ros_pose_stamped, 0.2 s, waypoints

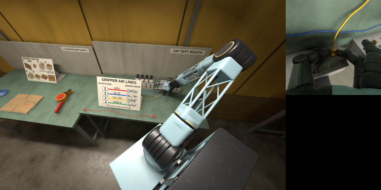R 509 -527 864, 55 -10 -83, 67 65 37, 9, tips 0 -18 158, 30 95 176, 0 14 160, -30 95 176. Base. Camera 0 156 1709, 52 -41 -75, -62 -78 0
pose: {position: {x: 0.5089, y: -0.5275, z: 0.8638}, orientation: {x: 0.413, y: 0.863, z: 0.079, w: 0.281}}
gripper: {position: 0.0091}
thumb: {thumb_x: 0.0000, thumb_y: -0.0182, thumb_z: 0.1577}
index: {index_x: 0.0303, index_y: 0.0947, index_z: 0.1760}
middle: {middle_x: 0.0000, middle_y: 0.0141, middle_z: 0.1605}
ring: {ring_x: -0.0303, ring_y: 0.0948, ring_z: 0.1758}
base: {forward: 0.0000, left: 0.0000, turn_left: 0.000}

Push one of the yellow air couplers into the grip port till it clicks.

pose: {position: {x: 0.5104, y: -0.5275, z: 0.8626}, orientation: {x: 0.412, y: 0.863, z: 0.078, w: 0.282}}
gripper: {position: 0.0000}
thumb: {thumb_x: 0.0000, thumb_y: -0.0042, thumb_z: 0.1497}
index: {index_x: 0.0303, index_y: 0.0948, index_z: 0.1759}
middle: {middle_x: 0.0000, middle_y: -0.0089, middle_z: 0.1465}
ring: {ring_x: -0.0303, ring_y: 0.0949, ring_z: 0.1757}
base: {forward: 0.0001, left: 0.0000, turn_left: 0.000}
